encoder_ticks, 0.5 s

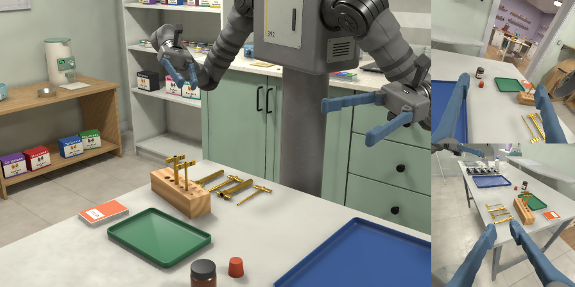R joints 9 33 -9 133 -119 86 -75, 396 -66 208, 18 91 -38, 96 -8 26, 26. L joints -36 16 64 133 -100 62 -48, 339 508 237, 98 -14 -15, -11 -98 19, 124. Camera 1007 1128 526, -47 -81 -36, -86 51 -2
2146,2426,1951,3566,695,3027,1192,26,1637,2231,2781,3563,905,2757,1500,124

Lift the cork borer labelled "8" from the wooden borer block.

2371,2419,1714,3489,589,3085,1077,26,1637,2231,2781,3562,906,2757,1499,124
